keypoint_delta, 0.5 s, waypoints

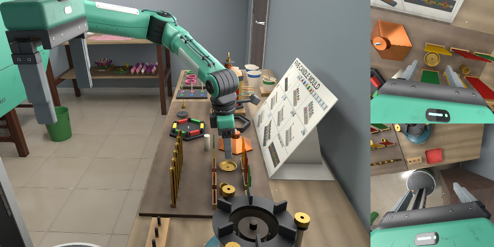R -164 142 375, 0 100 0, -7 0 -100, 110. L 115 485 784, 11 99 -1, -8 -1 -100, 74. Base. Camera 575, -2 45 89, 100 3 0

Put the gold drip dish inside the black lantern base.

R500500500 L500558500501500500501500500 B500500500
